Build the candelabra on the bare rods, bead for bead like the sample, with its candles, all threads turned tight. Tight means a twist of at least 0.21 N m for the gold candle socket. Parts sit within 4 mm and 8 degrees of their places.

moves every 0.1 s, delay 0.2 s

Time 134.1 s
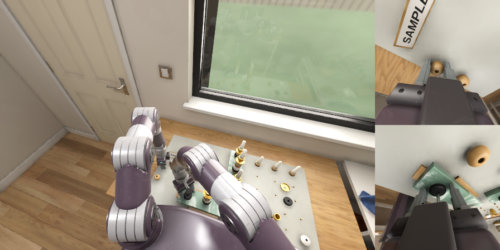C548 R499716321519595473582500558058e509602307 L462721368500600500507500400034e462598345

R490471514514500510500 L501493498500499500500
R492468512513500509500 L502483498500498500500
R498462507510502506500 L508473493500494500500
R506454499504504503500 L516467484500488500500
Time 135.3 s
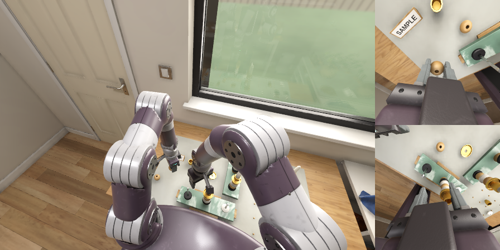C548 R514674320499600501589500547058e530556289 L481695350500600500546501411034e477571331

R551500478499505499500 L533483466499484499500
R551503478499505499500 L532487466499484500500
R551506478500505499500 L527490470499486500500
R550508478500505499500 L519494478499490500500
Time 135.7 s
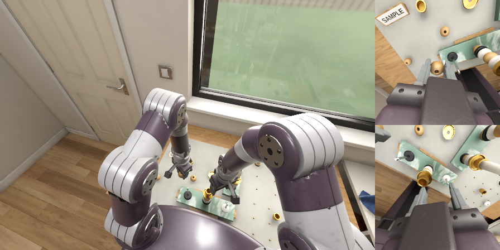C548 R536672311499600500592501539058e543550285 L495687336500600501566501425034e487562320

R550510478499505499500e534504505 L511498486500493500500
R549511479499506499500e536507503 L505499492500496499500
R548513479499506499500e538511499 L502499496
R548515480500505499500
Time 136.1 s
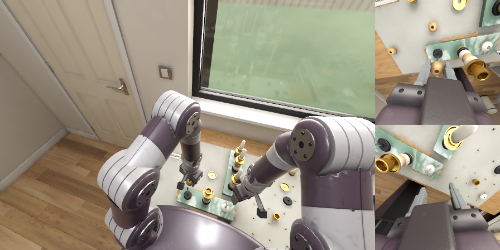C547 R558676303499600501595501532058e557551285 L503685326499600500578501437034e493560313

R549516479500505499500
R549516480499505500500
R549516482499505500500 L500500499
R548516483500505500500
